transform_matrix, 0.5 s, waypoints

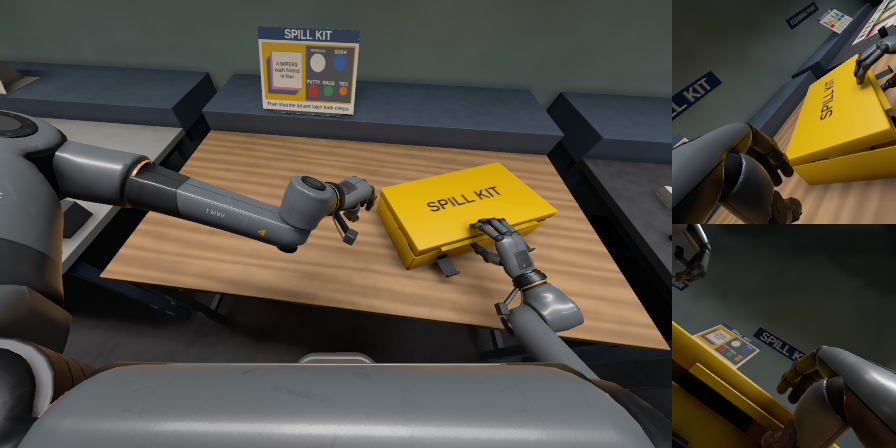R 448 -388 129, 79 23 -57, 55 16 82, 44, tips 17 17 124, 26 77 125, 6 77 125, -15 77 121. L 472 -61 211, 21 -17 -96, -72 64 -27, 23, tips 17 -27 123, 25 -67 124, 6 -67 124, -13 -40 67. Base. Head 0 55. Camera 123 0 655, 57 0 -82, 0 -100 0
right matrix: -0.285 0.545 0.788 0.448 0.958 0.162 0.235 -0.388 0.000 0.823 -0.569 0.129; gripper: 0.044; thumb: 0.017 0.017 0.124; index: 0.026 0.077 0.125; middle: 0.006 0.077 0.125; ring: -0.015 0.077 0.121
left matrix: -0.659 -0.723 0.207 0.472 -0.752 0.637 -0.169 -0.061 -0.009 -0.267 -0.964 0.211; gripper: 0.023; thumb: 0.017 -0.027 0.123; index: 0.025 -0.067 0.124; middle: 0.006 -0.067 0.124; ring: -0.013 -0.040 0.067
base: 0.000 0.000 0.000
head: 0.001 0.961

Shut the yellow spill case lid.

right matrix: -0.286 0.557 0.780 0.439 0.958 0.165 0.233 -0.390 0.001 0.814 -0.580 0.120; gripper: 0.042; thumb: 0.017 0.018 0.124; middle: 0.006 0.076 0.125; ring: -0.016 0.077 0.121
left matrix: -0.654 -0.729 0.204 0.472 -0.757 0.632 -0.167 -0.061 -0.007 -0.264 -0.965 0.212; gripper: 0.025; thumb: 0.017 -0.026 0.123; index: 0.026 -0.067 0.124; ring: -0.013 -0.040 0.066
